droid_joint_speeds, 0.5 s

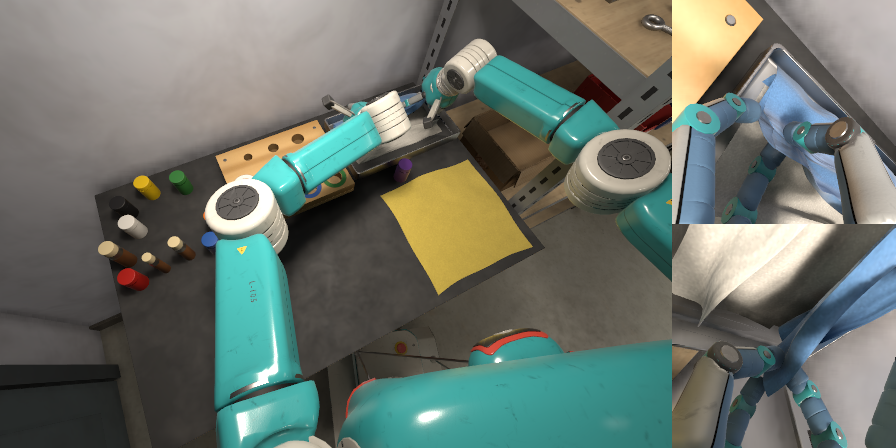R joints 92 5 -97 17 93 -53 19, 727 -81 60, 52 -1 -85, 82 28 50, 1, tips 0 -9 120, 101 0 103, 0 6 119, -28 0 124. L joints 74 26 -65 72 -142 77 80, 657 116 58, 61 12 -78, 74 26 62, 0, tips 0 9 121, 30 0 124, 0 -5 119, -98 0 107. Torso joints 398. Base. Camera 157 237 642, 40 -8 -91, -12 -99 4

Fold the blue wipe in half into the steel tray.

[0.00, 0.02, 0.06, 0.01, 0.06, -0.27, -0.12, 1.00, 0.000, 0.000, 0.000, 0.000, 0.000, 0.000, 0.000, 0.000, 0.000, 0.000, 0.000, 0.000, -0.01, -0.03, 0.05, 0.02, 0.19, 0.17, -0.02, 1.00, 0.000, 0.000, 0.000, 0.000, 0.000, 0.000, 0.000, 0.000, 0.000, 0.000, 0.000, 0.000, 0.000, 0.000, 0.000, 0.000]
